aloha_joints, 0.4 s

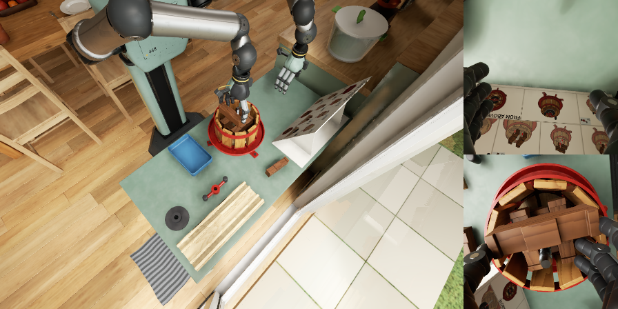R joints 126 -7 -118 84 -71 39 6, 511 39 233, 0 -14 -99, -98 18 -2, 89, tips 0 -61 145, 23 65 146, 0 46 147, -23 46 147. L joints 130 47 -136 97 -72 24 45, 545 361 193, 0 0 -100, -2 100 0, 108, tips 0 64 145, 23 -62 146, 0 -62 147, -23 -62 146. Torso joints 656. Base. Camera 883 -359 912, -31 33 -89, 70 71 2
[2.263, 0.815, -2.369, 1.693, -1.257, 0.413, 0.782, 0.86, 0.000, 0.064, 0.145, 0.023, -0.062, 0.146, 0.000, -0.062, 0.147, -0.023, -0.062, 0.146, 2.207, -0.117, -2.063, 1.468, -1.235, 0.679, 0.104, 0.71, 0.000, -0.061, 0.145, 0.023, 0.065, 0.146, 0.000, 0.046, 0.147, -0.023, 0.046, 0.147, 0.656, 0.000, 0.000, 0.000]

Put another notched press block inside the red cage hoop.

[2.263, 0.815, -2.369, 1.692, -1.257, 0.413, 0.782, 0.86, 0.000, 0.064, 0.145, 0.023, -0.062, 0.146, 0.000, -0.062, 0.147, -0.023, -0.062, 0.146, 2.187, -0.112, -2.066, 1.468, -1.223, 0.663, 0.105, 0.59, 0.000, -0.051, 0.147, 0.023, 0.050, 0.148, 0.000, 0.046, 0.147, -0.023, 0.045, 0.147, 0.656, 0.000, 0.000, 0.000]
